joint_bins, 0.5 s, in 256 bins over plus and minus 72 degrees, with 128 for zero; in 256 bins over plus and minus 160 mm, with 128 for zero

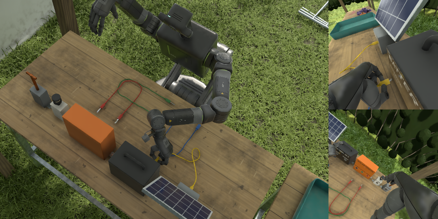R joints 167 22 -84 50 -82 115 -149, 467 -192 453, 0 0 -100, 100 0 0, 96, tips 15 -12 123, 21 106 124, 4 106 125, -13 107 122, -28 104 102. L joints 120 29 -92 72 66 -102 136, 701 240 44, 37 -16 -91, -1 -98 17, 2, tips 18 -35 106, 19 -57 108, 6 -45 63, -10 -42 56, -22 -42 51. Torso joints 109. Base. Camera 1232 537 1527, -45 -24 -86, -56 83 6

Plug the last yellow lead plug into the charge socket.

128 128 128 128 128 128 128 255 128 128 128 128 128 128 128 128 128 128 128 128 128 128 128 127 125 128 120 127 130 124 0 128 128 128 128 128 128 128 128 128 128 128 128 128 128 128 128 128 128 128
